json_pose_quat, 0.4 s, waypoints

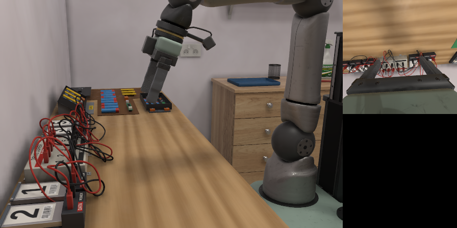R 453 102 187, 35 0 -94, 0 100 0, 110. Camera 538 867 335, -17 -95 -25, -99 17 0
{"arm": {"position": [0.453, 0.102, 0.187], "rotation": [0.177, 0.000, 0.984, 0.002], "gripper": 0.110}}

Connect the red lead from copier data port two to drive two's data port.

{"arm": {"position": [0.453, 0.100, 0.188], "rotation": [0.175, -0.001, 0.985, 0.002]}}
